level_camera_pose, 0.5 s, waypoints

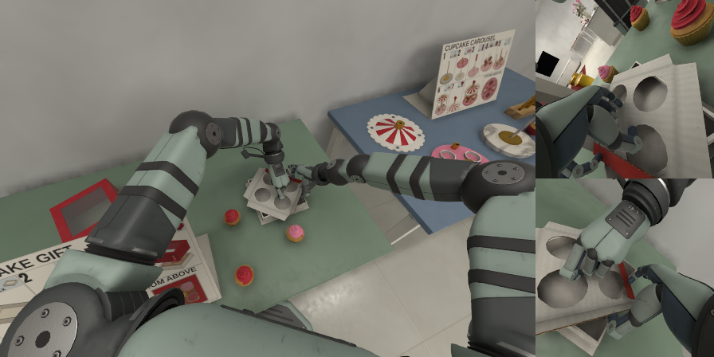R 100 615 397, -23 97 -11, -37 2 93, 81, tips 11 4 94, 11 76 95, 4 123 91, -14 117 87. L 28 627 386, 0 100 1, -37 -1 93, 26, tips 13 -13 90, 13 -67 90, 5 -38 55, -9 -35 49. Base. Head 14 55. Camera 657, 0 82 57, 100 0 0
R525654349477597489463502593081t500500500i500500500m500500500r500500500 L507657346500600501463499593026t500500500i500500500m500500500r500500500 B500500500 E500500

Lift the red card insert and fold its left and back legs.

R524655348479596482462509592080t502500501i502498501m500499500 L507658346500600501463500593011t500496499i500505500m500500499 E500499
